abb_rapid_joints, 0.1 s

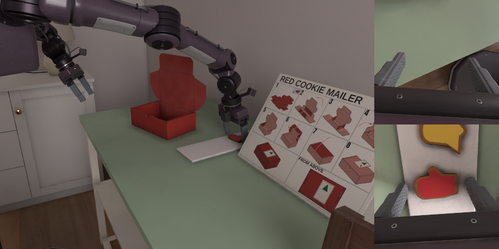R joints 76 30 -113 31 -52 12 122, 653 -414 25, 20 -7 -98, -35 -94 0, 85. L joints 33 61 -49 126 -64 -25 80, 410 131 140, 29 -38 -88, -80 -60 0, 90. Torso joints 741. Base. Camera -271 -911 475, 73 57 -37, 62 -79 0
T_ROB_R: MoveAbsJ [76.1,29.7,-113.2,31.3,-51.8,11.8,121.9], vmax, fine, tool0;
T_ROB_R: g_MoveTo 85.3;
T_ROB_L: MoveAbsJ [33.2,61.0,-49.0,126.3,-63.7,-24.7,80.1], vmax, fine, tool0;
T_ROB_L: g_MoveTo 90.2;
Set_torso [741.5];
Set_base [0.0,0.0,0.0];

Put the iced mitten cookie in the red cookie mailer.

T_ROB_R: MoveAbsJ [75.6,29.3,-113.2,30.8,-51.3,11.7,121.9], vmax, fine, tool0;
T_ROB_L: MoveAbsJ [33.2,61.0,-49.0,126.2,-63.7,-24.6,80.0], vmax, fine, tool0;
Set_base [-0.2,0.0,0.0];
